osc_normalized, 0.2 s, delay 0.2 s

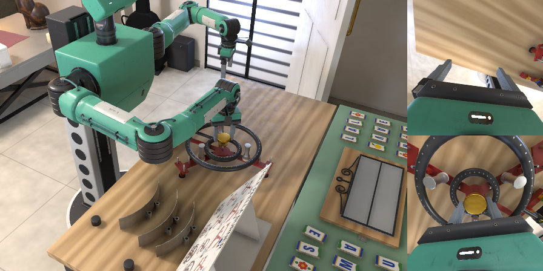R 526 59 117, 1 -2 -100, -76 -65 0, 53. L 344 457 172, 0 0 -100, 18 -98 0, 110. Base. Camera 968 -973 1006, -36 70 -62, 88 48 3

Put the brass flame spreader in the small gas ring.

[0.000, 0.000, 0.000, 0.000, 0.000, 0.000, 0.22, 0.000, 0.000, 0.000, 0.000, 0.000, 0.000, -1.00, 0.000, 0.000, 0.000]
